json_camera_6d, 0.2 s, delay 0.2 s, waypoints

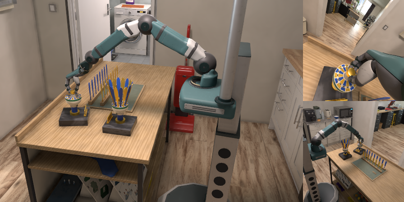R -446 -57 1651, -9 94 32, -92 -20 34, 16, tips 8 31 123, 24 61 125, 7 62 125. Base. Camera 882, 3 -89 -45
{"arm": {"position": [-0.446, -0.057, 1.651], "rotation": [-0.382, 0.266, -0.885, -0.920, -0.200, 0.337], "gripper": 0.016, "thumb": [0.008, 0.031, 0.123], "index": [0.024, 0.061, 0.125], "middle": [0.007, 0.062, 0.125]}, "base": [0.000, 0.000, 0.000]}

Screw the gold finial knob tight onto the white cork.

{"arm": {"position": [-0.445, -0.058, 1.652], "rotation": [-0.562, 0.012, -0.827, -0.792, -0.298, 0.533], "gripper": 0.001, "thumb": [0.025, 0.058, 0.112], "index": [0.022, 0.047, 0.119], "middle": [0.006, 0.050, 0.119]}, "base": [0.000, 0.000, 0.000]}
